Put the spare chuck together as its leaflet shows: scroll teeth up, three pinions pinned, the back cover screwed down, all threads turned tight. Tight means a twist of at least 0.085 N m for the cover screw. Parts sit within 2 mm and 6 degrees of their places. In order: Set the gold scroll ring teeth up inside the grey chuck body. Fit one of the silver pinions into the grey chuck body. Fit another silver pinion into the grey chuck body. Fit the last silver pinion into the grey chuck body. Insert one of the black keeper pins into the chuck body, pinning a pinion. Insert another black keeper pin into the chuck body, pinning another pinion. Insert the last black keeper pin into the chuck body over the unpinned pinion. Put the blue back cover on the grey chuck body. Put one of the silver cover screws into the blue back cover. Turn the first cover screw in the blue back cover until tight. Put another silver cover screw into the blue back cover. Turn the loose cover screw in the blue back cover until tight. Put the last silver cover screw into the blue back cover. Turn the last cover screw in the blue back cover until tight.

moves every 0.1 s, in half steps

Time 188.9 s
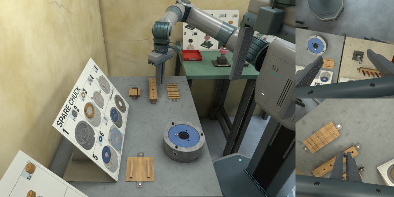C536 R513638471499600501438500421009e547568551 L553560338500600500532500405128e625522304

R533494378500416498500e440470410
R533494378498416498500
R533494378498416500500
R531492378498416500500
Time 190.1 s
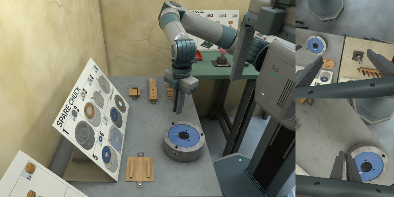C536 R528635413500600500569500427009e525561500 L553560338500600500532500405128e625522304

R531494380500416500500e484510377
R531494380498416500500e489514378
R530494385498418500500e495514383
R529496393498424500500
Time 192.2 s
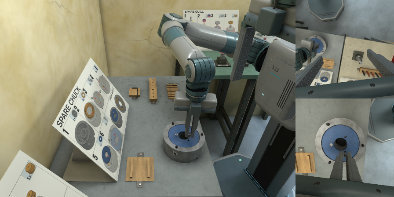C536 R535638385500600500599500488009e524566469 L553560338500600500532500405128e625522304

R502506502
R502510502
R503514504
R501514504
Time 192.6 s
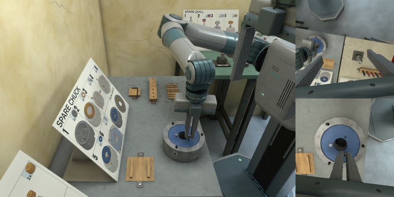C536 R535639385500600500599500488009e523567469 L553560338500600500532500405128e625522304

R501514504
R500514502
R502514502
R502514502
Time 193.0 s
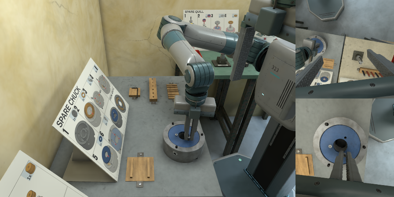C536 R535642385500600500599500488009e523568469 L553560338500600500532500405128e625522304

R502512502
R500508502
hold
hold
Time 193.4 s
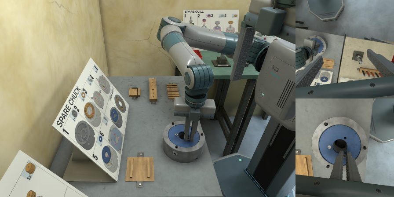C536 R535644385500600500599500488009e523569469 L553560338500600500532500405128e625522304

hold
R500500502500548502500e503488495
R500500502500596500500
R500500502500636500500e509470495
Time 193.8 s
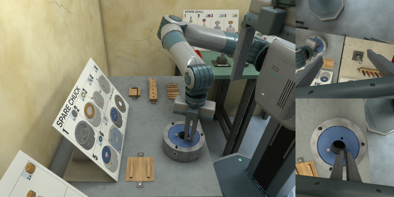C536 R535644385500600500592500460009e523568468 L553560338500600500532500405128e625522304

R500500502500650500500
R500500502500654502500
R500500502500656502500e513464494
R500500502500656500500
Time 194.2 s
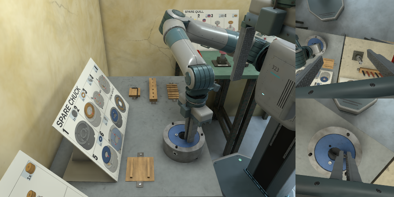C536 R536644385500600500531500405009e525562468 L553560338500600500532500405128e625522304

R498500502500658500500e517458491
R499500504500658500500
R499500504500658502500
R499500504500656502500e523454489
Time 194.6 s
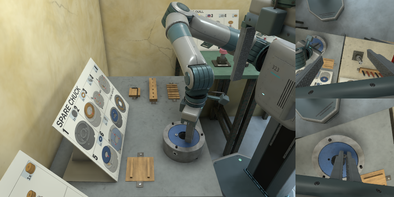C536 R535644384500600500447500415009e527556467 L553560338500600500532500405128e625522304

R499500504500656502500
R499500506500656502500e528450484
R501500506500658500500
R501500506500658500500e533448479
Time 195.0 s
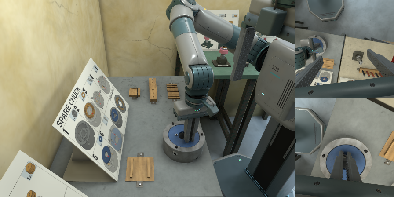C536 R535644384500600500403500475009e532548465 L553560338500600500532500405128e625522304

R501500506500658500500
R501500506502656500500
R503500506502656500500e544446465
R503500506502656500500
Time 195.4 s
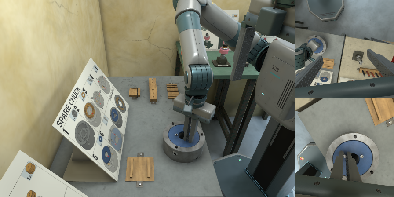C536 R535644384500600499425501566009e538539462 L553560338500600500532500405128e625522304

R503500506502656500500
R503500506502658500500
R503500506502658500500
R503500506502658500500e565448446
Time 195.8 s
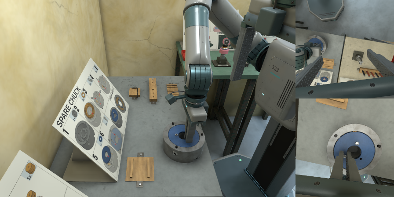C536 R535644385500600499502501600009e546530456 L553560338500600500532500405128e625522304

R505500503502656500500
R505500503502656502500
R503500504502640502500
R505500503500560500500e508498487
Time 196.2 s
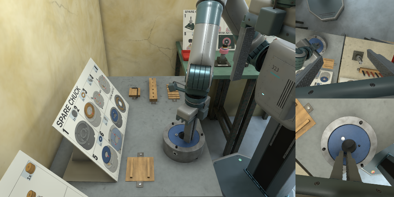C536 R535644385500600500574500567009e558522447 L553560338500600500532500405128e625522304

R507500503500466500510e430548548
R505500503500390500508e383586586
R501498504500356500500
R494496503498346500500
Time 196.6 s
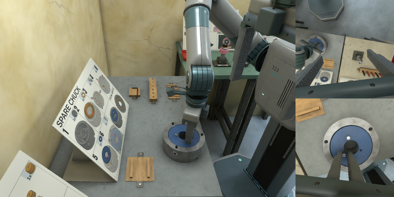C536 R535644385500600500530500595017e546531456 L553560338500600500532500405128e625522304

R498494500500342500500
R502496500500342500500
R500496500500342500500
R498498502500342500500e457562524
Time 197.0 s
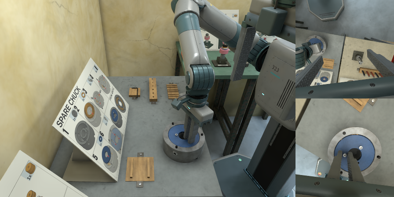C536 R535644385499600500446499584017e536541462 L553560338500600500532500405128e625522304

R498498502500342500500
R500498502500340500500
R502496502500340500500e470554514
R502496502500340500500
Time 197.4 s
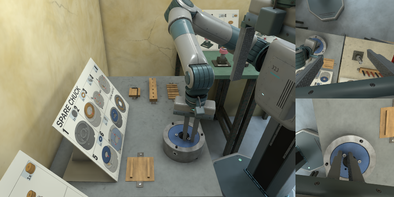C536 R535643385499600500401499512017e530550466 L553560338500600500532500405128e625522304

R502498502500342500500
R502498502500342500500e477550507
R500498502500342500500
R502498502502340500500
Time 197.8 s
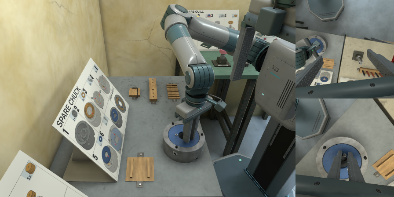C536 R535643385499600500427499431017e527558468 L553560338500600500532500405128e625522304

R503500504502340500500e482544503
R501500504502342500500
R501498504500342500500
R502498502500342500500e488538500
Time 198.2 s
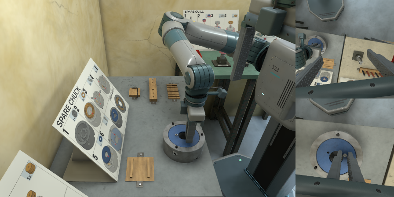C536 R535643385500600500506500400017e524564468 L553560338500600500532500405128e625522304

R500498502500340500500
R502500502500342500500
R500498502500346500500e492534497
R502498502500348500500
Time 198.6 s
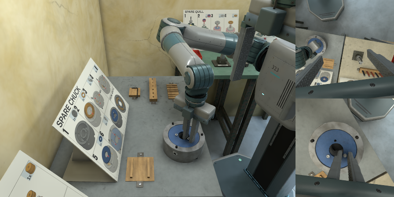C536 R535643385500600500580500440017e522570469 L553560338500600500532500405128e625522304

R502498502500354500483
R502498502500424500500
R500500502500514502500e501496496
R500500502500592502500
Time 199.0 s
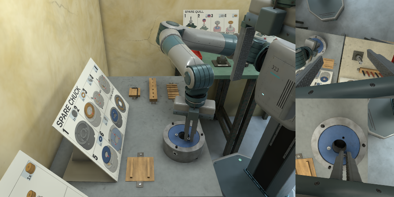C536 R535643385500600500596500471009e521573469 L553560338500600500532500405128e625522304

R500500502500632502500
R500500502500648500500e508472497
R500500502500654500500
R500500502500658500500
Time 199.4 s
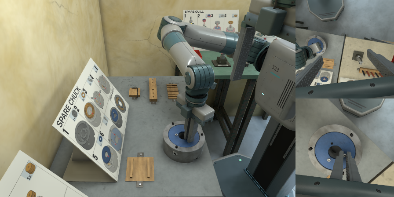C536 R535643385500600500545500411009e523568468 L553560338500600500532500405128e625522304

R500500502500658500500e512464498
R501498504500660500500
R501498504500660500500
R501498504500660502500
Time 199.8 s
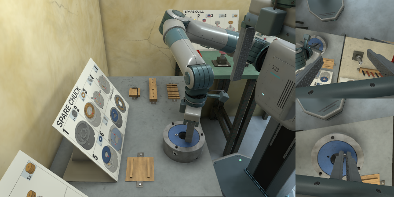C536 R535643384500600500460500408009e525563468 L553560338500600500532500405128e625522304

R501498504500660502500e515460494
R501498504500658502500
R501498504500658502500
R501498504500658502500e523454489
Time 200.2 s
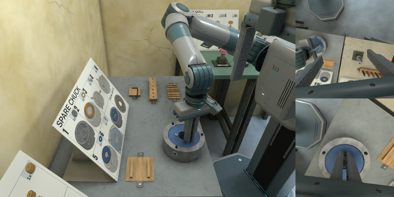C536 R535643384500600500404500472009e527556467 L553560338500600500532500405128e625522304

R501498504500660500500
R501498504500660500500
R501498504500660500500e530448482
R501498504500660502500
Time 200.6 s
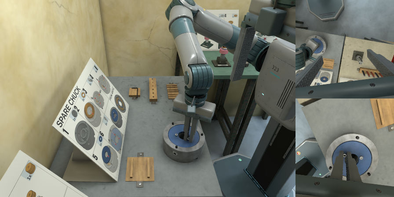C536 R535643384501600500417501556009e531548465 L553560338500600500532500405128e625522304

R501498504500660502500
R501498504500658502500
R501498504500658500500e542446470
R501498504500658500500
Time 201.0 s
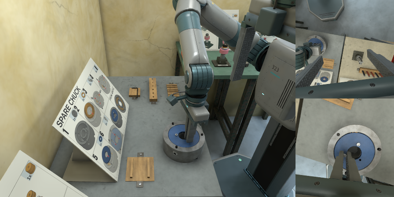C536 R535643384500600499491501600009e537539462 L553560338500600500532500405128e625522304

R503498504500660500500
R503498504502660500500
R503498504502658500500
R501498504502628500500
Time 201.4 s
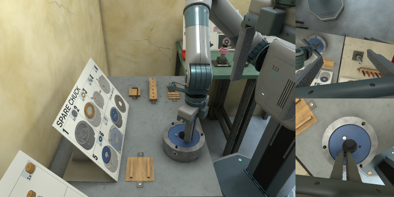C536 R535643385500600500571500571009e546530456 L553560338500600500532500405128e625522304

R501498504502582502500
hold
hold
hold
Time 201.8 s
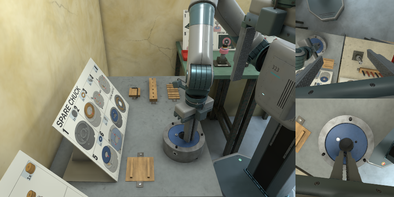C536 R535643385500600500586500551009e550527453 L553560338500600500532500405128e625522304

hold
R500498502500450500510
R502498502500400500508
R502498502500360500500
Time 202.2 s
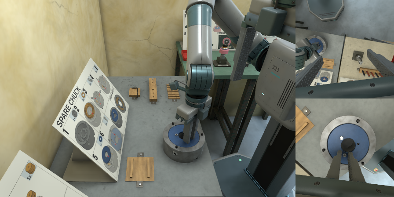C536 R535643385500600500567500574016e548529454 L553560338500600500532500405128e625522304

R501498504500348500500
R500498502500344500500
R500498502500342500500e448562534
R500498502500342500500
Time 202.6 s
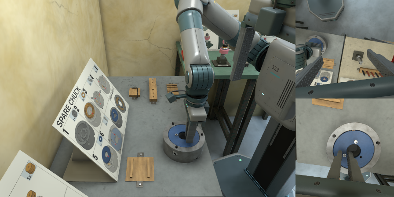C536 R535643385500600500487500599017e539538461 L553560338500600500532500405128e625522304

R500498502500342500500
R500498502500342500500e459560522
R500498502500340498500
R502500502500340498500e468554517
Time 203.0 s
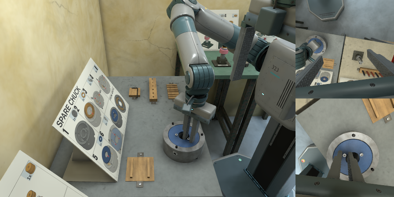C536 R535643385500600500415500553017e532547464 L553560338500600500532500405128e625522304

R502500502500342500500
R502498502500342500500
R502498502500342500500
R501498504500340500500e477550509
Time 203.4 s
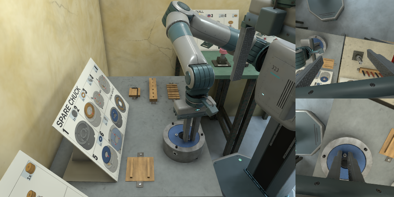C536 R535643385500600500405500469017e528555467 L553560338500600500532500405128e625522304

R501500504500340500500
R501498504500340500500
R502498502500342500500e482546503
R500498502500342500500
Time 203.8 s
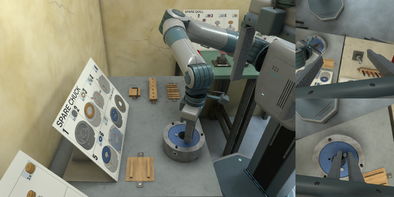C536 R535643385500600500464500407017e525562468 L553560338500600500532500405128e625522304

R502498502500342500500e488536500
R502500502502340500500
R502498502500340500500
R502500502500342500500
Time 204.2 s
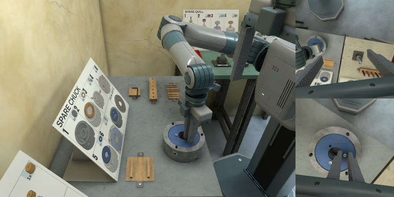C536 R535643385500600500549500413017e523568468 L553560338500600500532500405128e625522304

R500498502500346500500e492532499
R500498502500348502500
R500498502500354502483
R502498502500424500500
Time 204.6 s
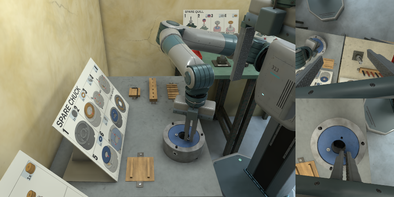C536 R535643385500600500597500476008e522573469 L553560338500600500532500405128e625522304

R501500504500514500500e500498500
R501500504500594500500
R501500504500632500500
R500500502500650500500
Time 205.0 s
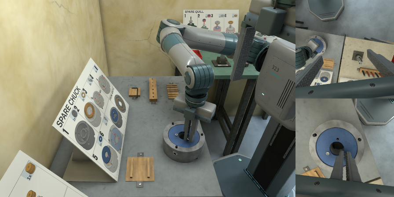C536 R535643385500600500578500438008e522572469 L553560338500600500532500405128e625522304

R501500504500654500500e510468497
R501500504500658500500
R501500504500658500500
R501500504500660500500
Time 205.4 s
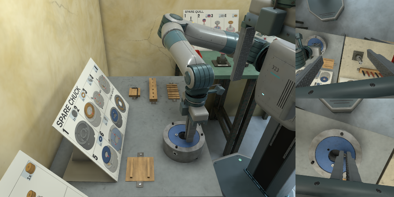C536 R535643385500600500504500400008e523566468 L553560338500600500532500405128e625522304

R501500504500660500500e513462492
R501500504500660500500
R501500504500660500500
R501500504500660500500e519458489
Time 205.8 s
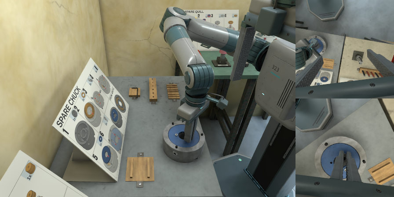C536 R535643384500600500433500426008e525560468 L553560338500600500532500405128e625522304

R501498504500660500500
R501498504500660500500
R501498504500658500500
R501498504500658500500e526452482
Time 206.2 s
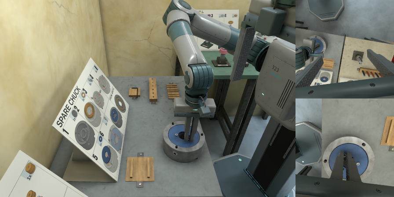C536 R535643384500600499401500516008e529553467 L553560338500600500532500405128e625522304

R501498504500658500500
R501498504502660500500
R501498504502660500500
R501498504502660500500e538446470
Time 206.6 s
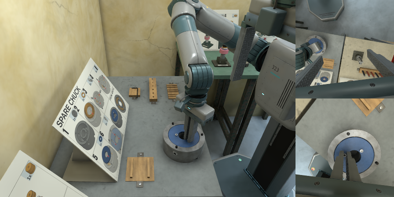C536 R535643384501600500449501586008e533545464 L553560338500600500532500405128e625522304

R501498504500660502500
R501498504500660502500
R501498504502658502500
R501498504502658500500
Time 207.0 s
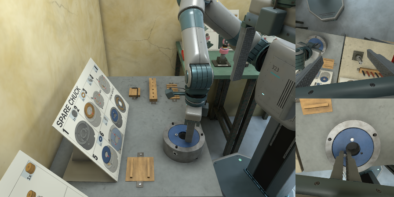C536 R535643385500600500534500594008e541535460 L553560338500600500532500405128e625522304

R501498504500658500500
R501498504500598502500
R501498504500504502510
R501498504502416502509
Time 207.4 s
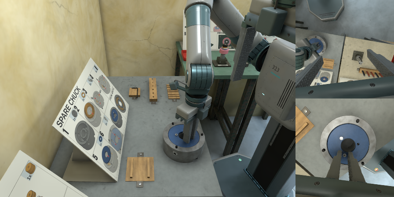C536 R535643385500600500571500571018e547530456 L553560338500600500532500405128e625522304

R500498502500366500500e452550529
R500498502500348500500
R500498502500342500500
R502498502500342500500
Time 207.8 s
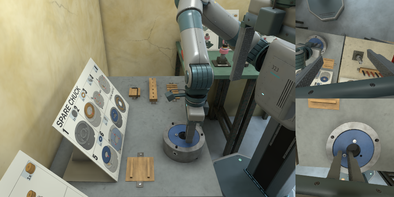C536 R535643385500600500496500600017e539537461 L553560338500600500532500405128e625522304

R502498502500342500500
R500498502500342500500e461560522
R500498502500342500500
R500500502500340500500
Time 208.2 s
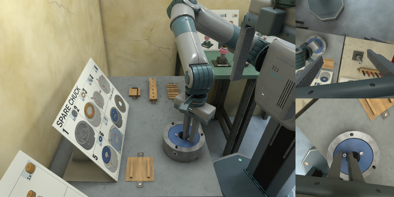C536 R535643385500600500421500561017e533547465 L553560338500600500532500405128e625522304

R500500502500340500500e470554514
R500500502500340500500
R502498502500342500500
R503498504500342500500e477548509
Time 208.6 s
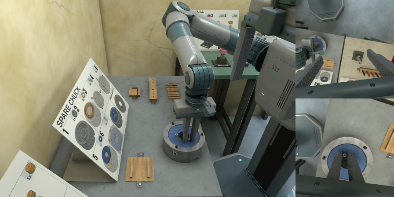C536 R535643385499600500403500477017e528555467 L553560338500600500532500405128e625522304

R502498502500342500500
R500498502500340500500
R502500502500340500500e484544502
R500498502500342500500
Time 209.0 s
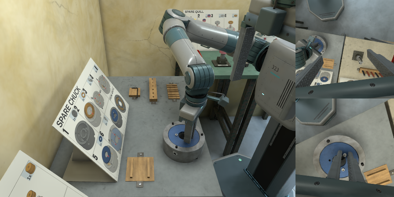C536 R535643385500600500456500410017e525562468 L553560338500600500532500405128e625522304

R503498504502342500500
R502498502502342500500
R502498502500340500500e490534497
R500500502500342500500
